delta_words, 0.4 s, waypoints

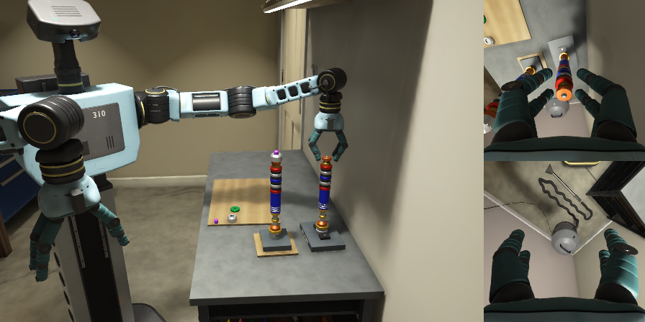R -275 346 494, 0 100 0, 74 0 67, 112, tips 19 -66 131, 19 66 131, -19 66 131, -19 -66 131. L 249 373 998, 0 100 0, 99 0 -16, 34, tips 19 25 131, 19 -25 131, -19 -25 131, -19 26 131. Base. Camera 658, -1 36 93, 100 2 0

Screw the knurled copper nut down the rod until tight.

R right 0 tipaway 0 L left 17 near 6 ccw 59 close 1t500500500i500501500m500500500r500500500 B500500500
